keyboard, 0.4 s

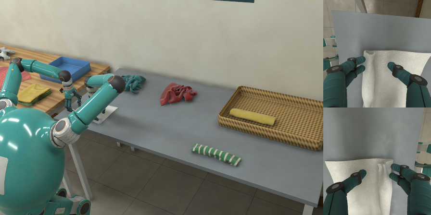R -486 1111 1607, 1 100 3, -51 3 -86, 53, tips 0 -33 145, 12 39 146, -12 36 146. L -658 1110 1708, 2 100 4, 50 -5 87, 50, tips 0 33 146, 12 -34 147, -12 -35 147. Base. Camera 1153, -5 56 82, 100 10 0

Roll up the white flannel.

R> d1 r5 x2 index 0 -1 0 middle 0 -1 0 L> d1 r6 index 0 1 0 middle 0 1 0
